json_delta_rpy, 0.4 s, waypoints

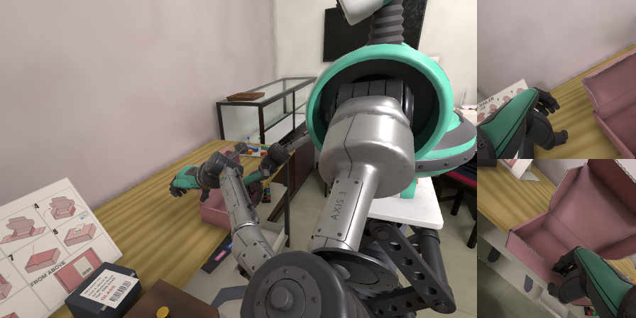R 383 -28 44, 0 1 -100, 99 13 0, 15, tips 15 30 124, 21 59 126, 4 61 125, -12 61 122, -27 64 109. L 442 200 206, 35 -22 -91, -93 3 -37, 44, tips 15 -17 124, 21 -76 125, 5 -76 125, -13 -77 122, -28 -78 109. Base. Camera 12 623 563, 49 -77 -41, -86 -49 -10

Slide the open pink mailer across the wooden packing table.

{"right": {"position": {"x": 0.0, "y": 0.0, "z": 0.1}, "grip": 0.01, "thumb": {"thumb_x": 0.1, "thumb_y": 6.3, "thumb_z": 0.0}, "index": {"index_x": 0.0, "index_y": -8.6, "index_z": -0.9}, "middle": {"middle_x": 0.0, "middle_y": -8.1, "middle_z": 0.1}, "ring": {"ring_x": 0.0, "ring_y": -8.1, "ring_z": 0.1}, "little": {"little_x": 0.0, "little_y": -7.2, "little_z": 0.1}}, "left": {"thumb": {"thumb_x": 0.0, "thumb_y": -0.1, "thumb_z": 0.0}, "index": {"index_x": 0.0, "index_y": -0.2, "index_z": 0.6}, "middle": {"middle_x": 0.0, "middle_y": 0.5, "middle_z": -0.3}, "little": {"little_x": -0.1, "little_y": -0.1, "little_z": 0.0}}, "base": {"forward": 0.0, "left": -0.1, "turn_left": 0.0}}
